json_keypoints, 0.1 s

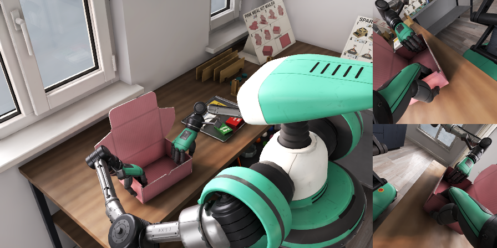R 490 -111 27, -13 13 -98, 3 99 12, 4, tips 15 38 124, 22 58 124, 3 56 123, -12 55 120, -27 56 109. L 525 115 30, -14 7 -99, 15 99 5, 5, tips 16 -40 121, 21 -60 124, 4 -62 123, -13 -64 121, -28 -64 109. Base. Camera -190 661 998, 53 -60 -60, -75 -66 -1
{"right": {"points": [505.5, -126.0, 144.7, 489.2, -122.6, 25.3, 489.9, -99.3, 28.2], "thumb": [15.0, 38.5, 123.8], "index": [22.5, 57.6, 124.3], "middle": [3.3, 56.4, 122.9], "ring": [-12.5, 54.6, 120.2], "little": [-27.1, 56.2, 109.0]}, "left": {"points": [542.0, 106.5, 148.2, 527.0, 127.6, 30.4, 523.2, 102.5, 29.1], "thumb": [15.5, -40.4, 121.1], "index": [20.8, -60.1, 123.6], "middle": [3.9, -61.5, 123.3], "ring": [-12.6, -63.6, 120.6], "little": [-27.5, -63.8, 109.1]}, "base": [0.0, 0.0, 0.000]}

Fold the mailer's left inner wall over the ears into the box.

{"right": {"points": [505.7, -124.7, 143.7, 489.4, -118.9, 24.5, 490.0, -99.1, 27.1], "thumb": [13.0, 63.9, 112.3], "index": [20.7, 43.3, 118.0], "middle": [3.8, 51.1, 120.7], "ring": [-11.7, 48.5, 117.4], "little": [-27.2, 56.1, 109.0]}, "left": {"points": [542.7, 114.1, 147.0, 526.7, 123.8, 28.1, 523.7, 104.0, 28.6], "thumb": [18.7, -62.6, 110.0], "index": [19.8, -45.1, 118.6], "middle": [3.9, -57.5, 122.3], "ring": [-12.6, -62.0, 120.7], "little": [-27.5, -62.6, 109.1]}, "base": [0.3, -0.1, -0.001]}
